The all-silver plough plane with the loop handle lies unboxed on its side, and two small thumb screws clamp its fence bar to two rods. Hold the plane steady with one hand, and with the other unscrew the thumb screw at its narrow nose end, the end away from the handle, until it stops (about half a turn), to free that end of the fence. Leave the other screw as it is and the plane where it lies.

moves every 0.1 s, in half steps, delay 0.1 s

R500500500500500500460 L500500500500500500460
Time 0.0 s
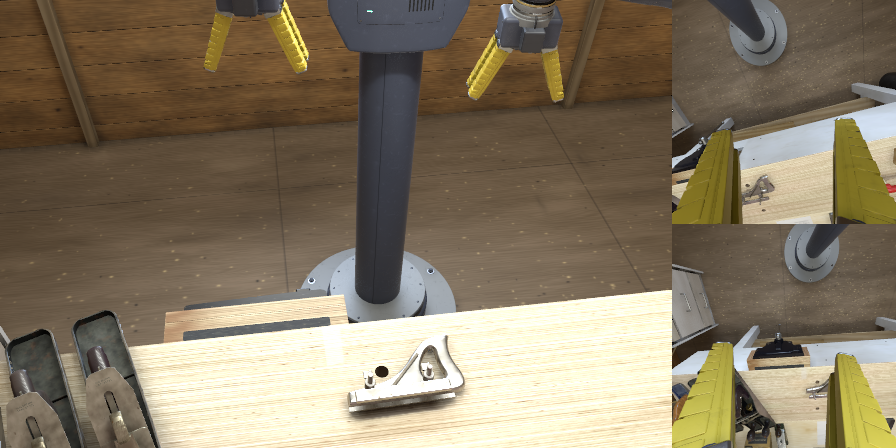C545 R465634472500600500600500495110e389599504 L573657486500600500600500495110e657615496

R502506492501510498460 L496504493498490501460
R508514479499524496460 L491510479493476502460
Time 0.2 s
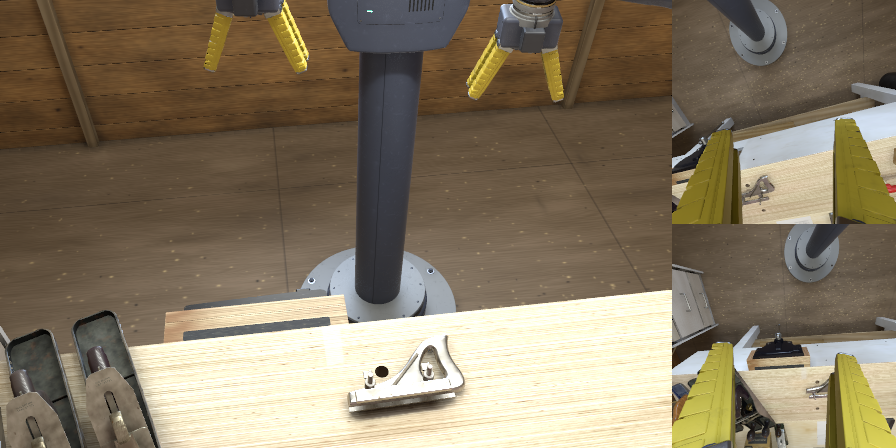C545 R465634472500600500600500494110e389599504 L573657486500600500600500496110e657615496

R518530457500546494500 L482520458490456506500
R525542436501568490500 L475528438485436510500
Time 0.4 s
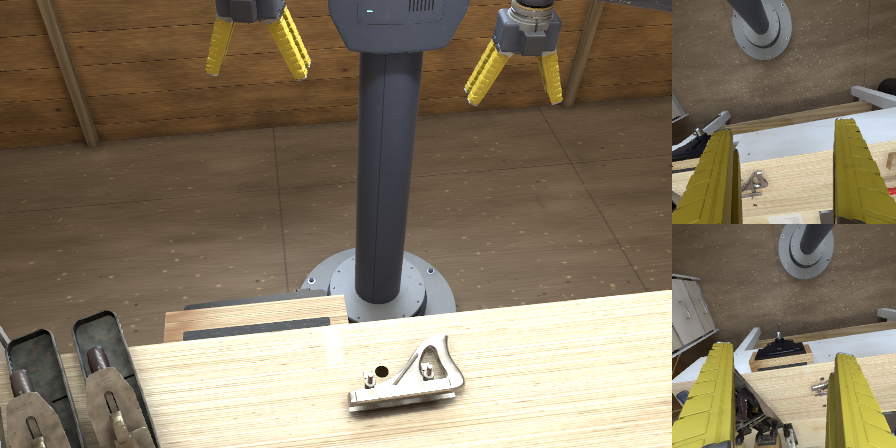C545 R466636469502600500598498482107e389600503 L571658483499600497600501507107e656616495

R532556417504582486460 L468536419481422516460
R536562404504590485460 L460540407480414520460e471568476
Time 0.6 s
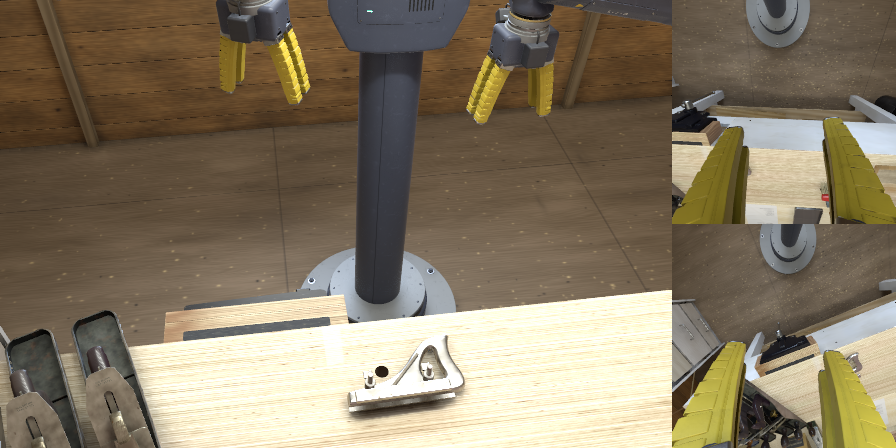C545 R470641462506600500590495456084e391605500 L569662476496600491594506533085e655620493

R538568394506592485460 L458544400481412524460e465578474
R540570388507592483460 L455546395483412526460e461582477
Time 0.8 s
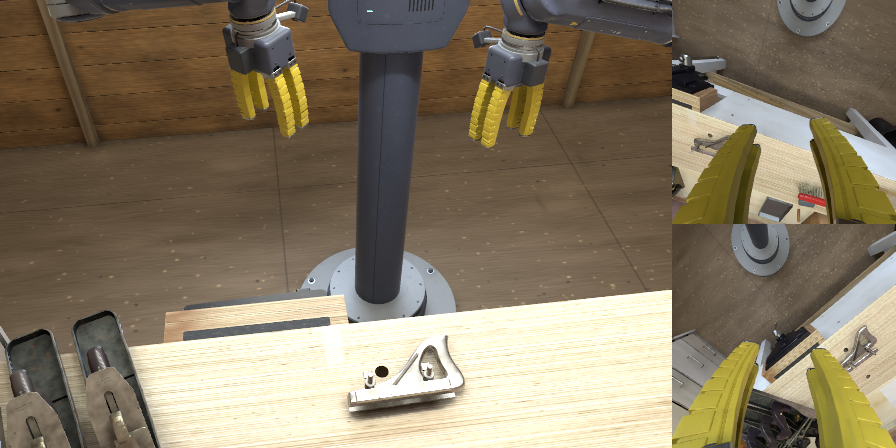C545 R474648451511599500570492429057e395611495 L564666466493598483579516560058e652627491

R542572387508592484469 L454548393484412531460e459578481
R543574385511592482500 L452550390483412535463e465556485
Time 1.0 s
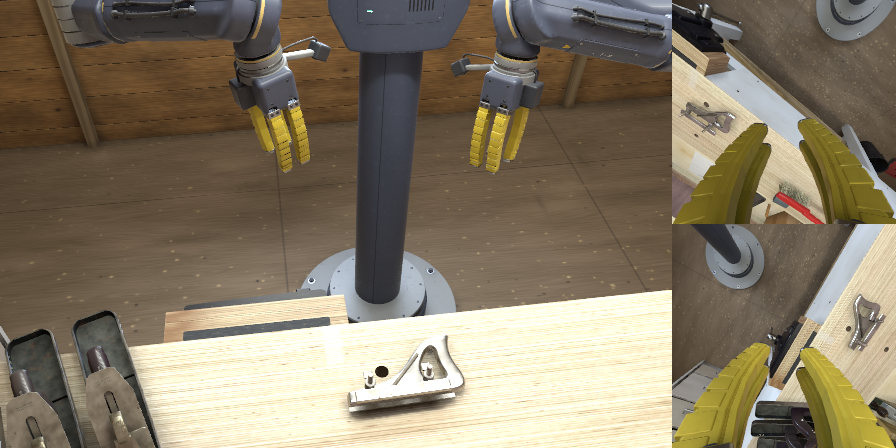C545 R478655439516599499542492410029e399619489 L560671454491596475554526580030e647635488

R545576384515592483500 L455550389484414539500e468536487
R543576383517592482500 L453548388485416542500e468526487
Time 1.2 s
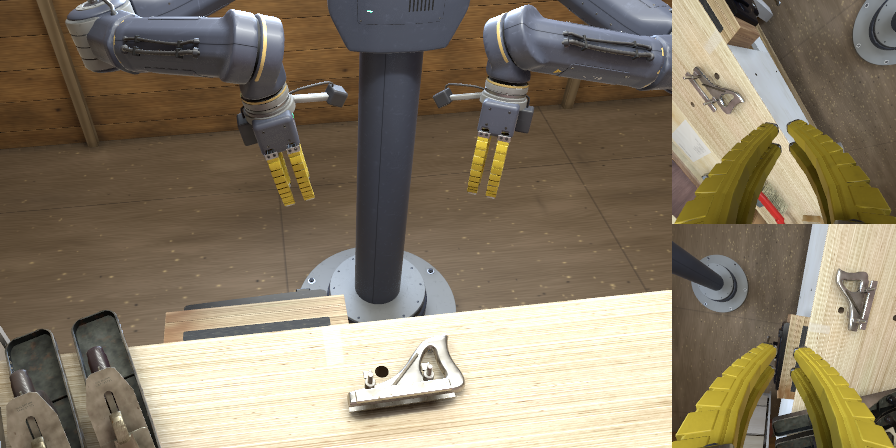C545 R483663427522598498509496401020e405626484 L555676443488594467522535591003e643641486

R544576388519592482500 L454550391488418546500e466528487
R543576393519592482500 L454550393489420551500e466530489
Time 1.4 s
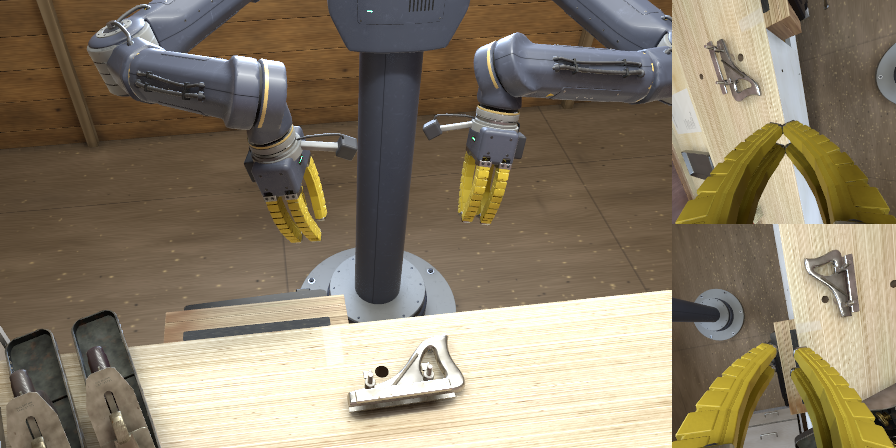C545 R487671415527596498476504403020e413634479 L550682431486590459489540591000e639644484

R543576398521590483500 L457550396488422555500e465534491
R544576404525590482500 L458552400489426557500e461544492
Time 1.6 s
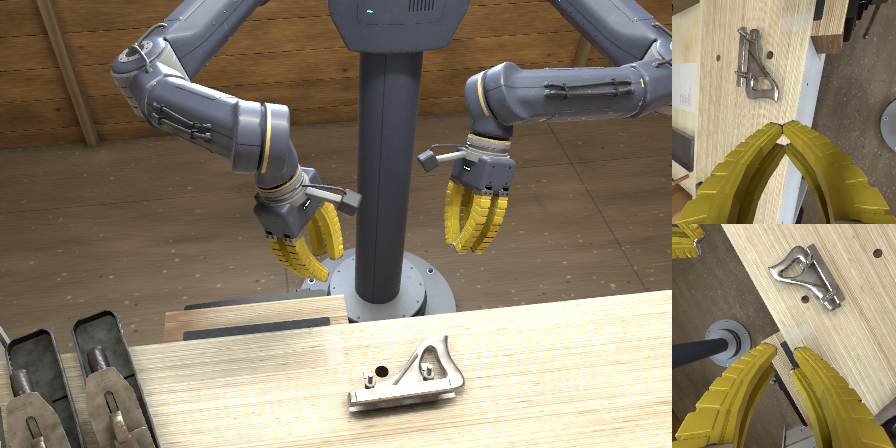C545 R492679404532595496446515417020e422641475 L546687420483586451456538581000e635646483

R541572416528586480500 L462550407491430558500e462546494
R538568427525582482500 L466548417493434558500e462548496
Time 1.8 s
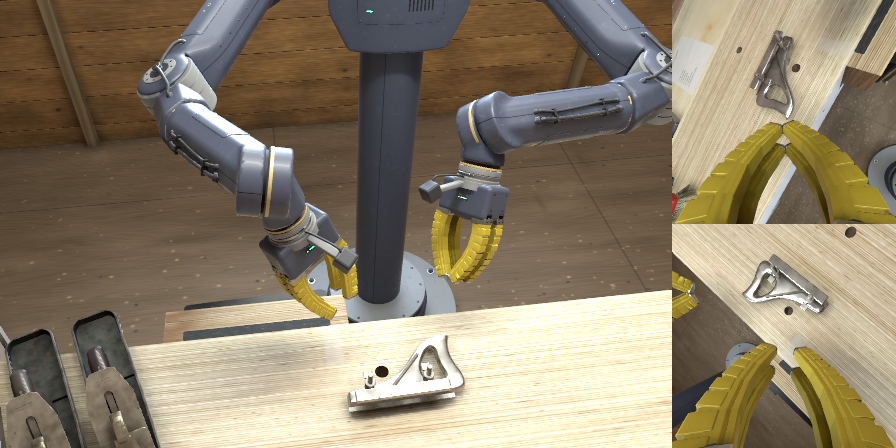C545 R496687395537593496425527440020e432647472 L541692409481580444429528565000e631650481

R531556446522568485500 L472538435495446552500e469548500
R524540465517550490500 L481528456496462540500e476542504
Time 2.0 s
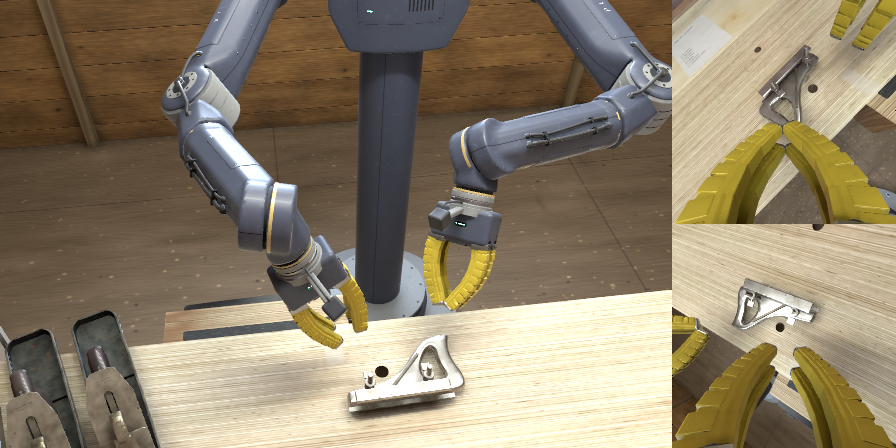C545 R500694388541591495413537467020e441651470 L538697401479575438412513546000e626655481

R513522481510530494500 L490516475496478524500e489526503
R504508491
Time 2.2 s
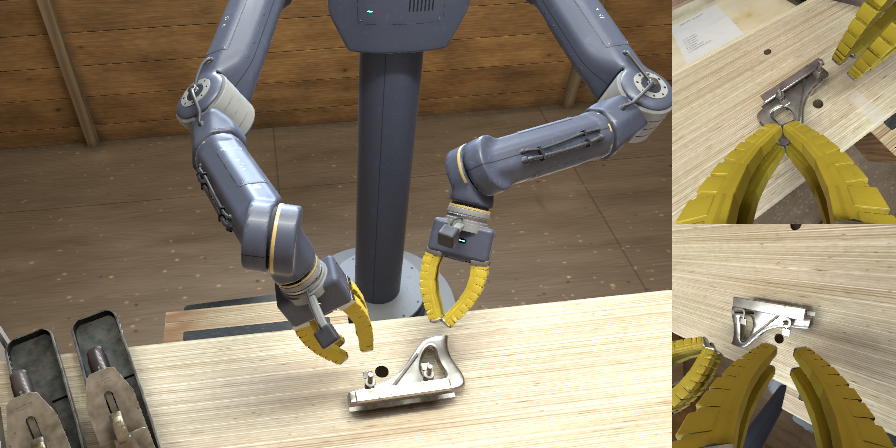C545 R502698385543590494411542483020e447654469 L537700397477572434406502535000e624659481

L499502498499498504500
R500498500498500499500
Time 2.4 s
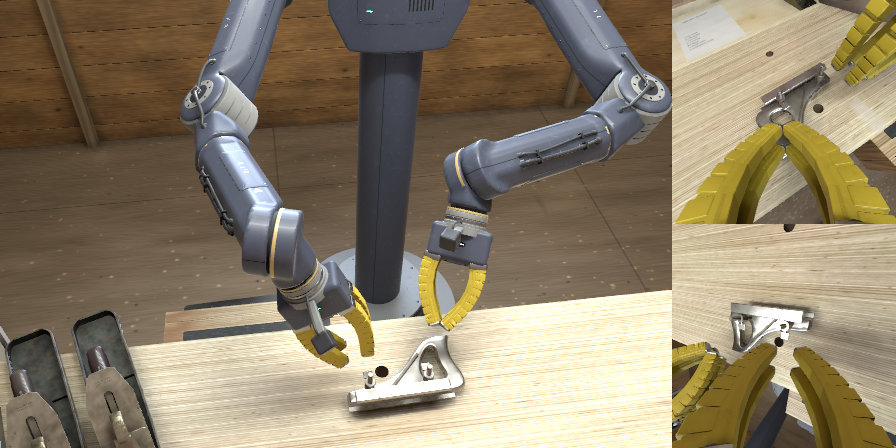C545 R503698384543590494410542486020e448654469 L536700396477571434406500533000e623660481

hold
hold
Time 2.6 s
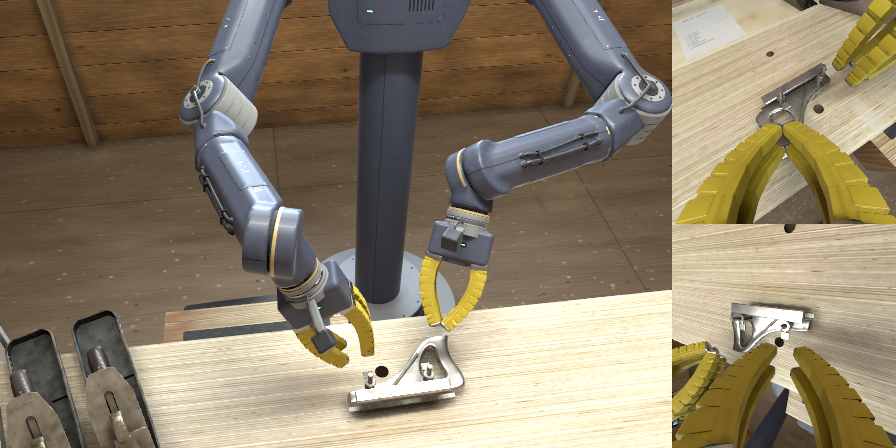C545 R503698384543590493410542486020e448654469 L536700396476571434406499533000e623661481

R505502497 L499506498498500499500
R507508496 L497520495
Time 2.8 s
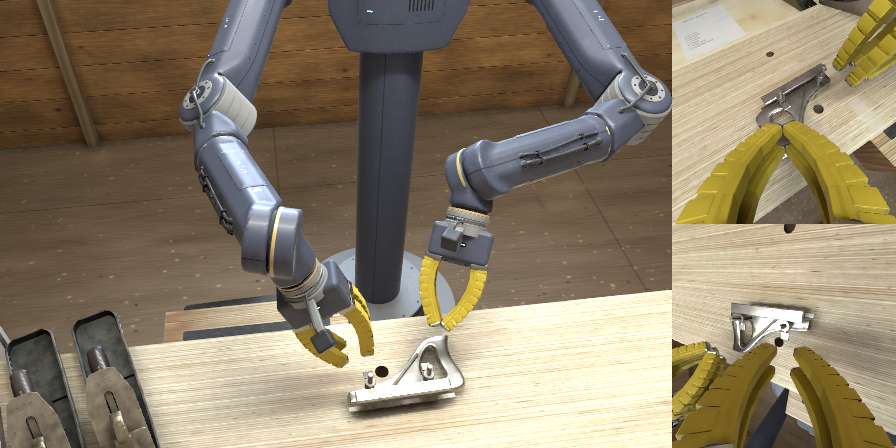C545 R503698384544590493410542486020e447655469 L536700396476571433406499533000e623661481

R509514496 L496532491
R509520496 L497538489
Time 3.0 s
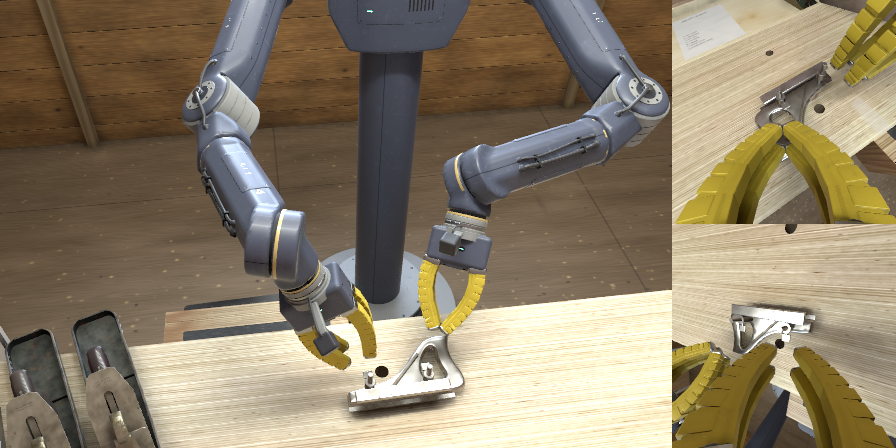C545 R504699384544590493411542486020e449655469 L536703395477570433406500533000e622662481

R511520499 L496534493
R511516499 L499528498
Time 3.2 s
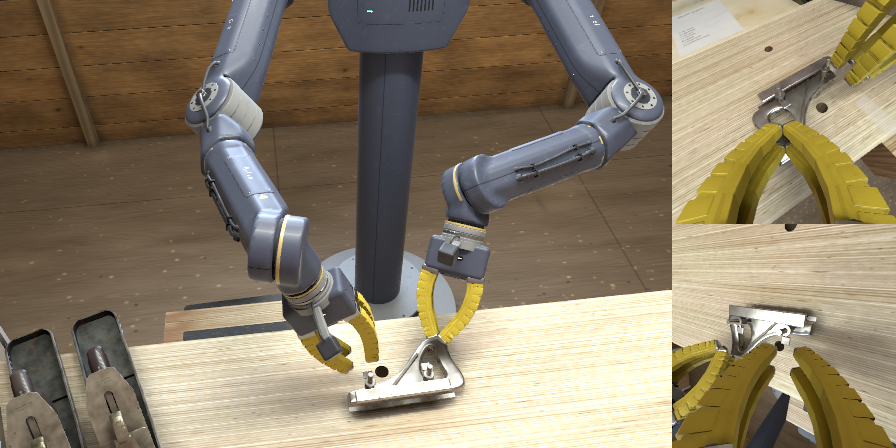C545 R505702383544590493411542486020e450655469 L536707394477571433406500533000e621664482

R506510500 L500516500
hold
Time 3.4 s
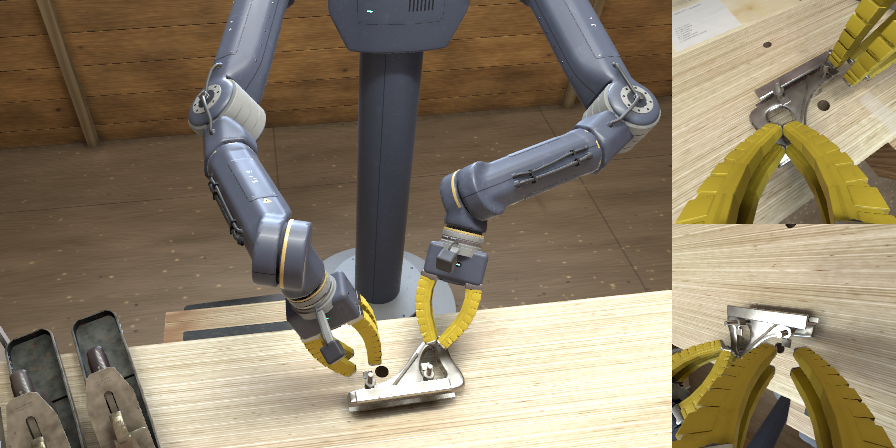C545 R506703383544590493411542486020e451656469 L535709394477570433406500533000e620666482

L500506500501498498500
hold
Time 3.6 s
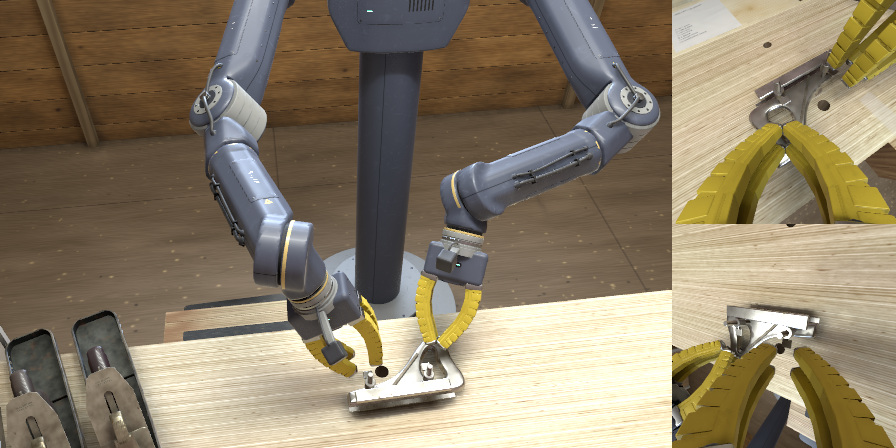C545 R506703383544590493411542486020e451656469 L535709394477570433406500533000e620667482

L500506500500500500500
hold
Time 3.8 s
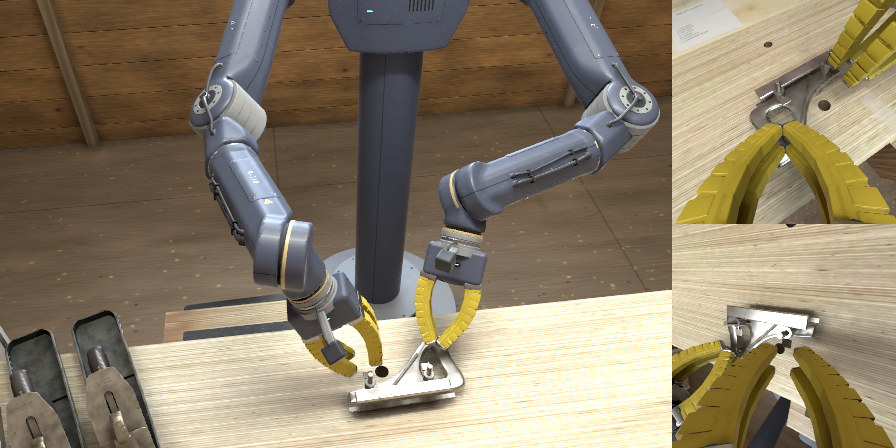C545 R506703383544590493411542486020e451656469 L535709394478570433405501532000e620666482

hold
R501510498
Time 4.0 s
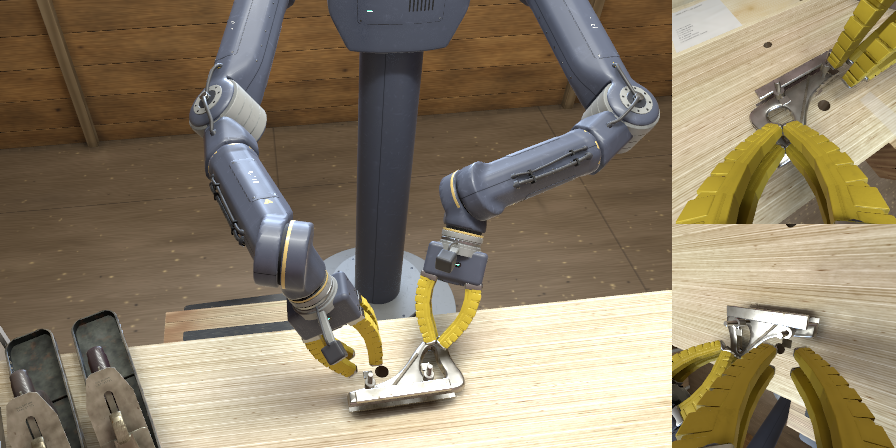C545 R506703383544590493411542486020e451656469 L535709394477570433405500533000e620667482

R501526496498502501500
R501532496
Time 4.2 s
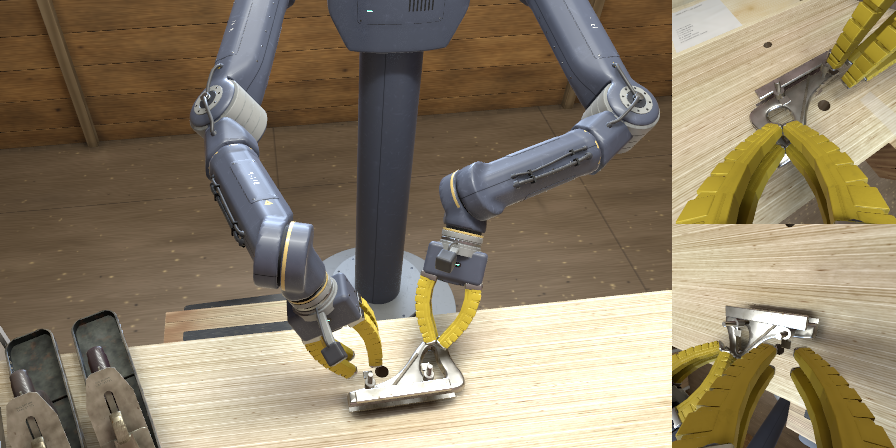C545 R506705383543590493410542486020e452657469 L535709394477570433405500532000e620667482

R501524498
R501516498
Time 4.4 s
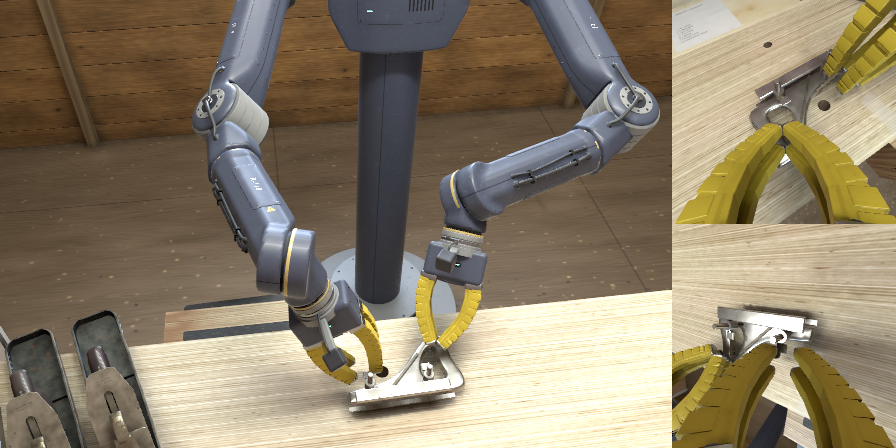C545 R506708383543590492410542486020e452658469 L535709394477570433405500532000e620667482

R500514500
R498514499
